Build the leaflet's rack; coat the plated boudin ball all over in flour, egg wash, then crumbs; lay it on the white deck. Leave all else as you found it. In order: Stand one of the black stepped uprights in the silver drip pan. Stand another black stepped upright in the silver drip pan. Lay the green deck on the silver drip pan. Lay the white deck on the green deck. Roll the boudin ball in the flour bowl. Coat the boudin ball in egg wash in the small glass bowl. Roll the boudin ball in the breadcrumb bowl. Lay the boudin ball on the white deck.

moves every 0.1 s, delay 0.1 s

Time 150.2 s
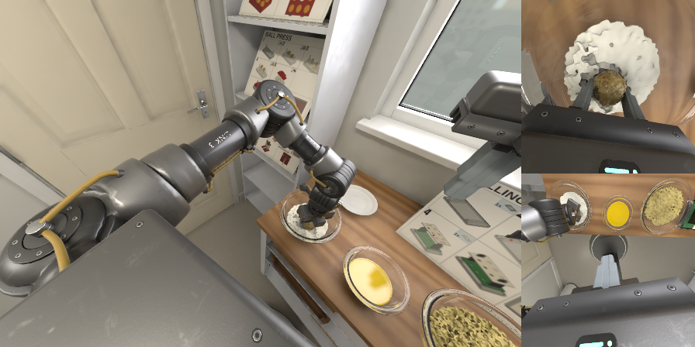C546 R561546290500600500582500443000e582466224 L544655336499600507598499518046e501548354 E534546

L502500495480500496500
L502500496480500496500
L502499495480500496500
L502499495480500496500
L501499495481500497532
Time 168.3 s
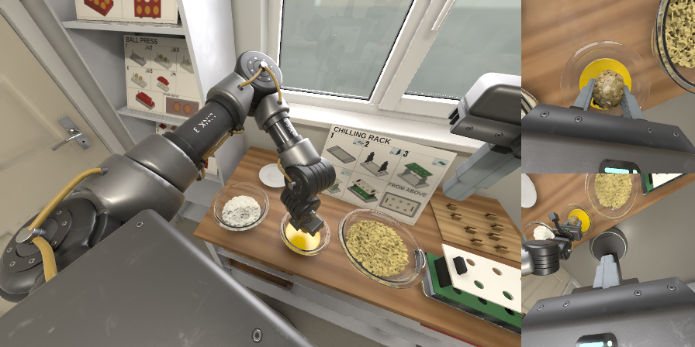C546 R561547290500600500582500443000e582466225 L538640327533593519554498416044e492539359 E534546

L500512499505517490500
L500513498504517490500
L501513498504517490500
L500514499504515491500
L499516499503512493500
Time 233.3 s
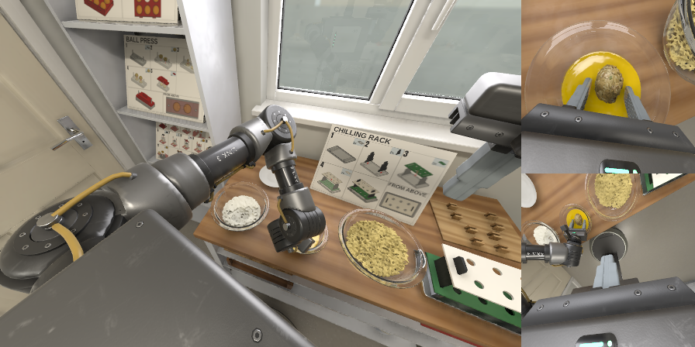C546 R561547290500600500582500443000e582466225 L537655327544582537565500424057e504561352 E534546

L505502504492495508500e489489508
L506502503492495508500e492491505
L505501502493496507500e495492504
L503500501495497505500e497495503
hold
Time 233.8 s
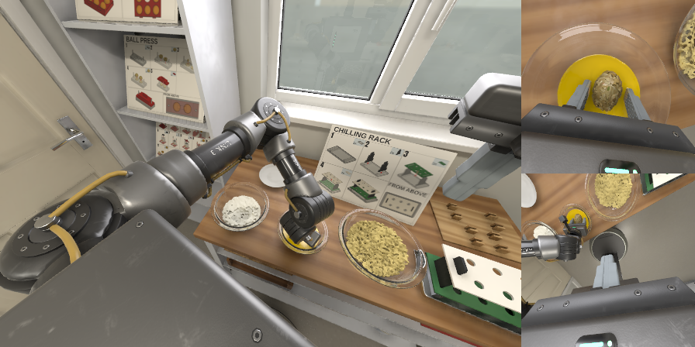C546 R561547290500600500582500443000e582466225 L540656328530590530571500430057e501557354 E534546

hold
hold
L500500500500500500486
hold
hold
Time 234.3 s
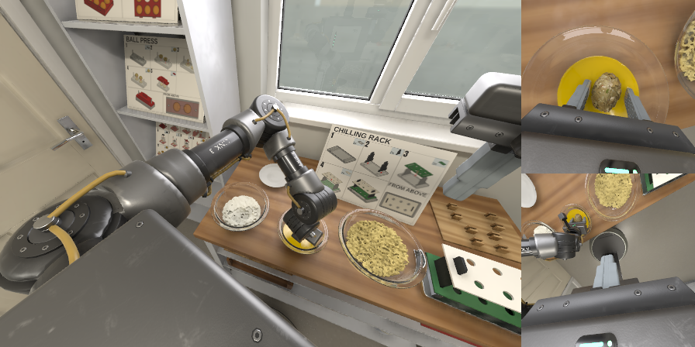C546 R561547290500600500582500443000e582466224 L540656329528592529572500430057e500557355 E534546

hold
L498500500
L496500499
L494500499
L493500499
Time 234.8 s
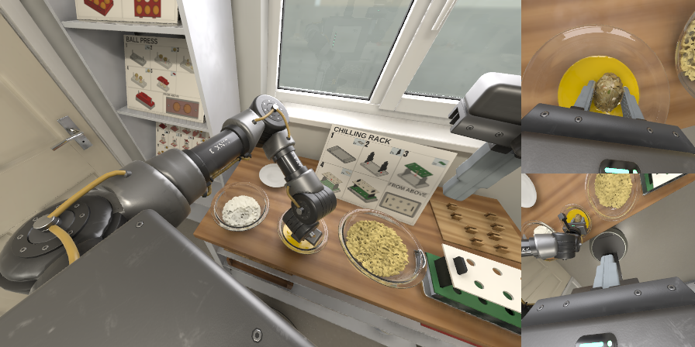C546 R561547290500600500582500443000e582466225 L539656329528592529572500430043e500557355 E534546

L492500499
L492500499
L494500499500500500523
hold
L499500499
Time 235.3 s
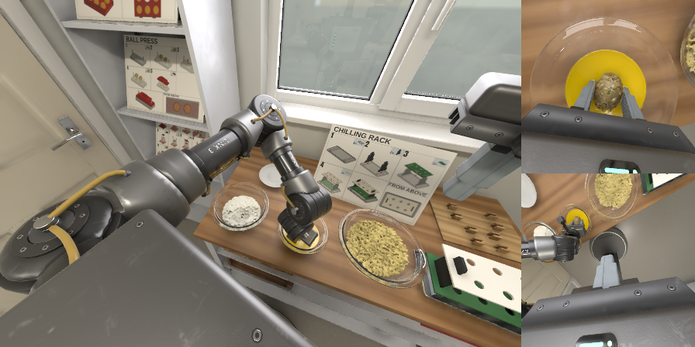C546 R561547290500600500582500443000e582466225 L536656328528591529572500430043e499557356 E534546

hold
hold
hold
L500497500500501500505
L500489500500505500500
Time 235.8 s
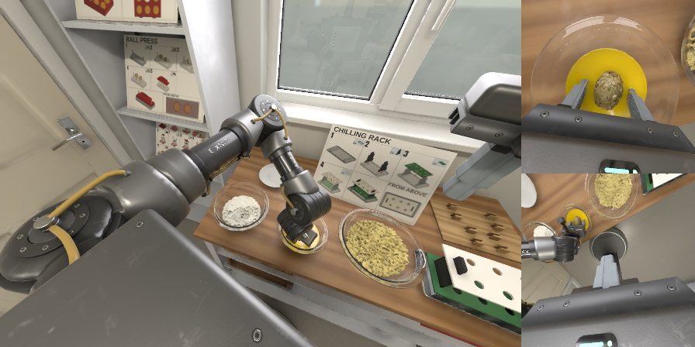C546 R561547290500600500582500443000e582466225 L536656328528592529572500430066e499557356 E534546

L500483500500510500503
L501481499500515500500
L500485499500518500500
L500491500500519500500
L500496500500519501500
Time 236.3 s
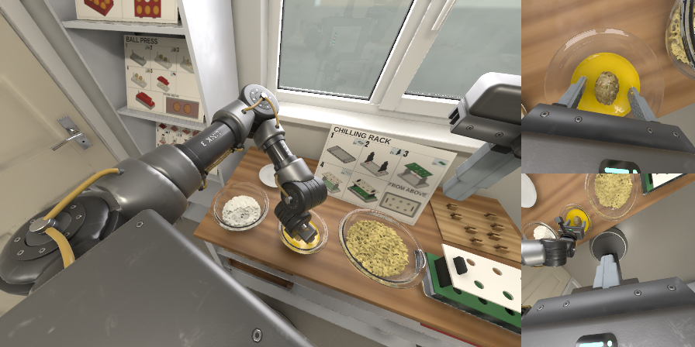C546 R561547290500600500582500443000e582466225 L536649328533592523558500418074e492552360 E534546

L500499499499519501500
L501499499499519501503
L501498499499520500500
L500498499500520500500e478500508
L500499499500519500500
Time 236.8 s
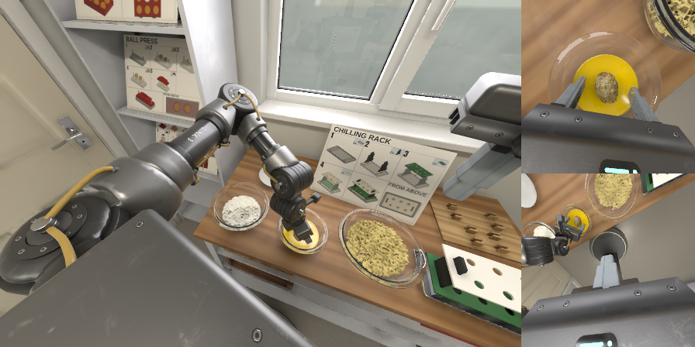C546 R561547290500600500582500443000e582466224 L536648327537592511527500404077e479553365 E534546

L500499499499519500500
L500499499499519499500
L500500499499519498500
L500500499499519498500
L500500500499519498500
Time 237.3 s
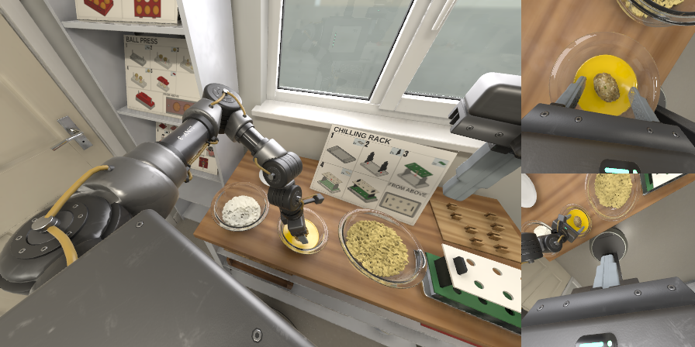C546 R561547290500600500582500443000e582466224 L536647327539592497494499400077e469555368 E534546

L500500499499519497500
L500501499499519496500
L500501499498519496500
L500500499498519497500
L500500499499519497500
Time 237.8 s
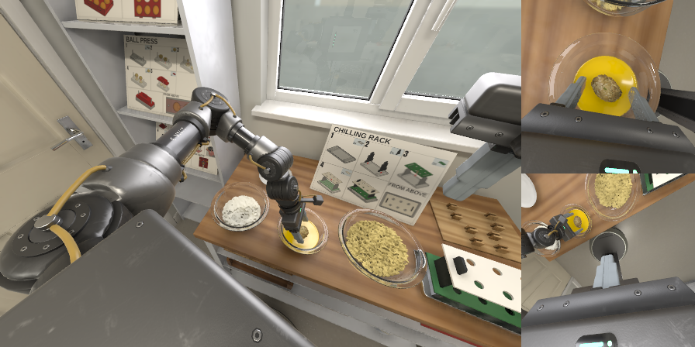C546 R561547290500600500582500443000e582466225 L536648327541590482461499408077e462557370 E534546

L500500499499519497500e499498500
L499501499499517497500
L500500499499514497500
L499501499499510498500
L499500500499507499500
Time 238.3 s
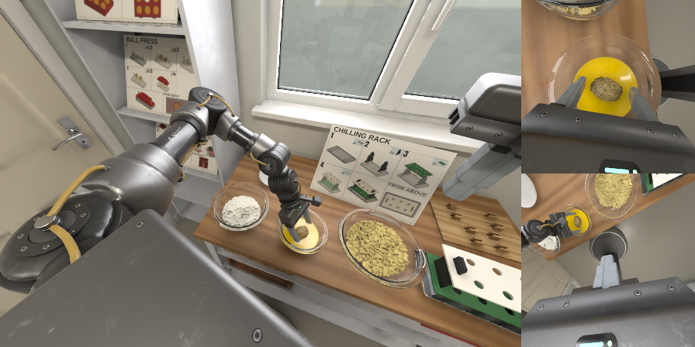C546 R561547290500600500582500443000e582466225 L536648326537587468435500424077e460557370 E534546

L500500500
L500500500500501500500
hold
hold
L500503500498502498500
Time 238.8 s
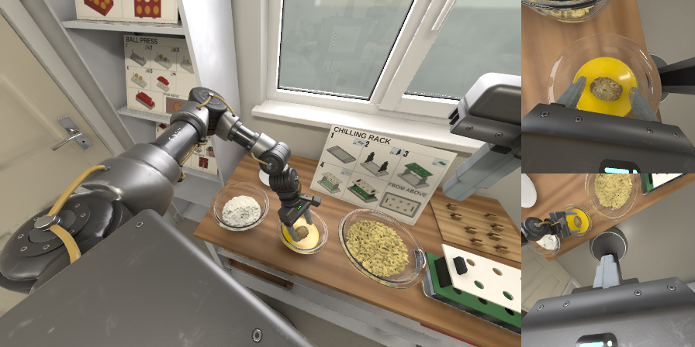C546 R561547290500600500582500443000e582466225 L536648326536587465431500428077e460557370 E534546

L501507499496505496497
L500511500495506495500
L500513500495506495500
L500514500
L500514499
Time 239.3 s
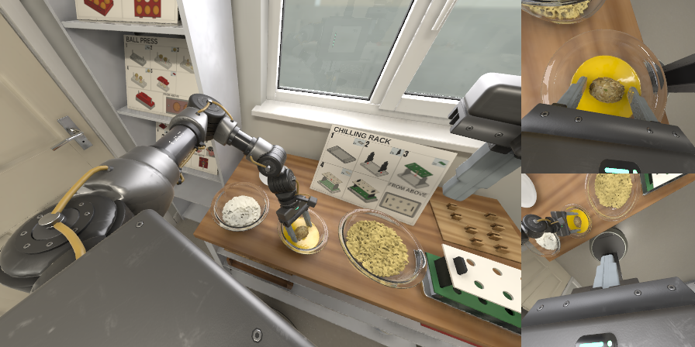C546 R561547290500600500582500443000e582466224 L536652326538582457426500433074e458562370 E534546

L500509500
L500504499500500500497
L500504499499500499473
hold
hold
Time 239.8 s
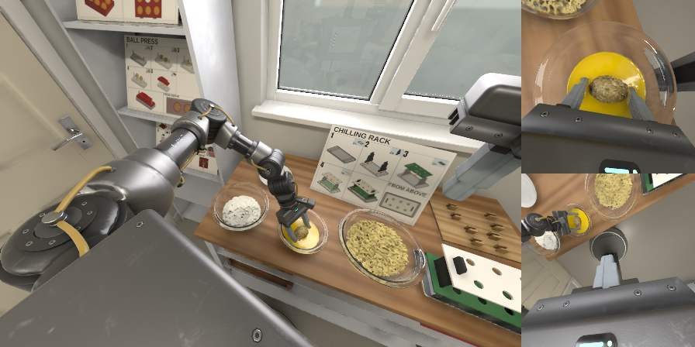C546 R561547290500600500582500443000e582466225 L536655326538582457425500434060e458565370 E534546

hold
L500504499502500502500
L499504500507500507500
L498503501511500510500
L498501501513500512500
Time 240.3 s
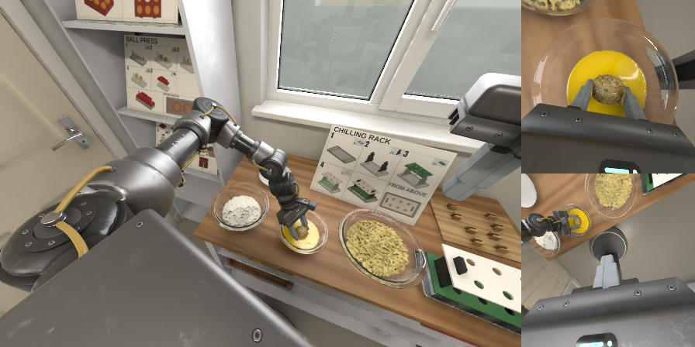C546 R561547290500600500582500443000e582466224 L536656326533586462425500434049e464561369 E534546

L498501502514500513500e540479492
L498501503515500513500
L497501503515500513500
L497501503515500513500
L497501503515500513500
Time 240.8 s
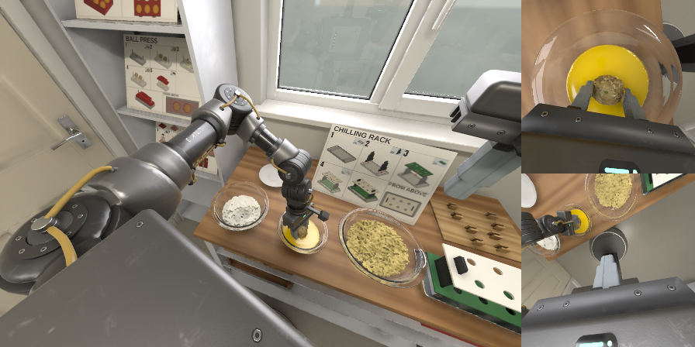C546 R561546290500600500582500443000e582466224 L535656327515597482425500434048e479553365 E534546

L498500503515500513500
L498500503515500514500
L497500503515500514500
L497500503515500513500
L497500502515500513500
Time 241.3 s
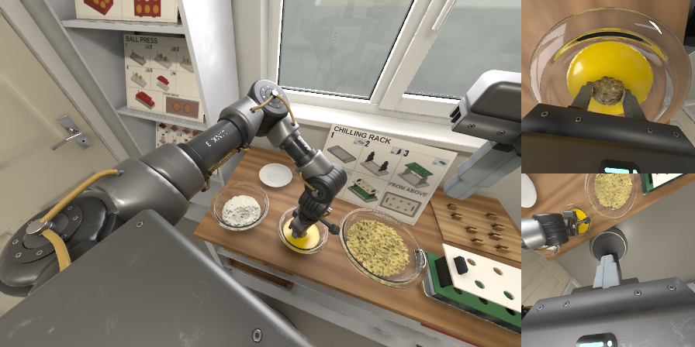C546 R561546290500600500582500443000e582466224 L533656329493599508425500434048e502548354 E534546

L498500502512500510522
hold
L499500501502500502500
hold
hold
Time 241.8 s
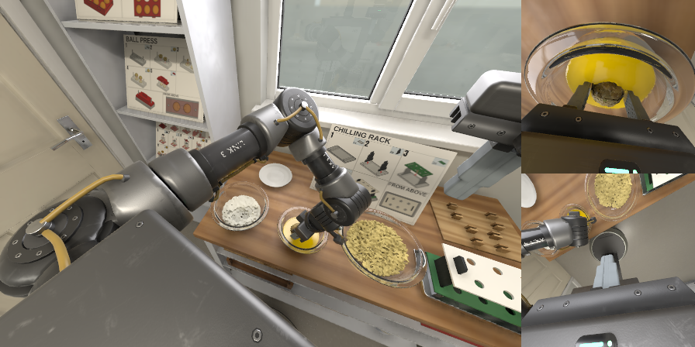C546 R561546290500600500582500443000e581466225 L532655330480595523425500434063e513549344 E534546

hold
L501497498497500497500
L501492498491500492500
L501487499487500488506e463485530
L501484499485500487500
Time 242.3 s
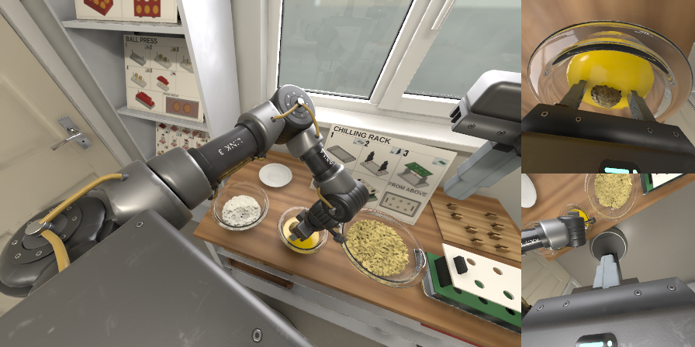C546 R561546290500600500582500443000e581466225 L533654329486598516425500434070e505546351 E534546

L502486498484500487500
L503490497484500487500
L503493497485500486500
L502497497485500486500
L501499498485500486500
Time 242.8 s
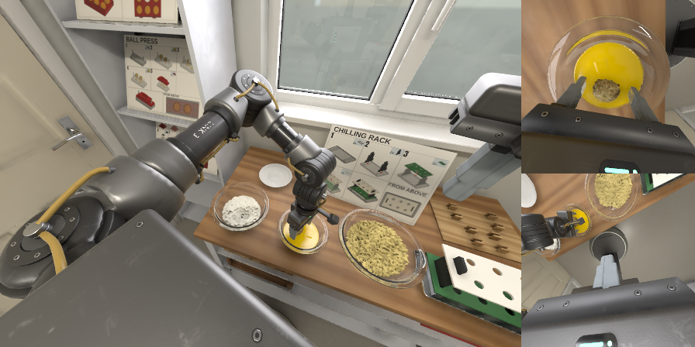C546 R561547290500600500582500443000e582466225 L534648328509599490425500434076e482547364 E534546

L501500498485500487500
L502499497485500487500
L503499497484500487500
L502499498487500489500
hold
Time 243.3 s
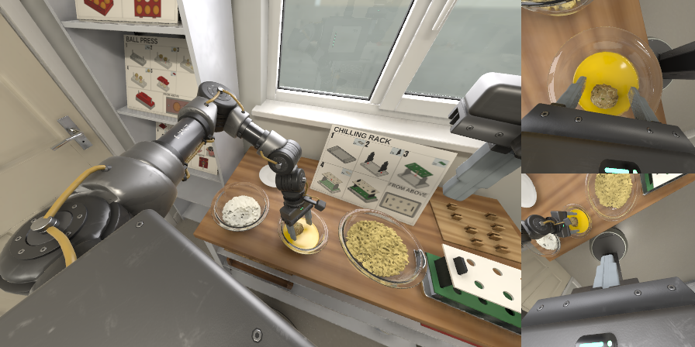C546 R561547290500600500582500443000e582466224 L535648327528590467425500434076e465555369 E534546

hold
hold
hold
hold
L496503503503502502497
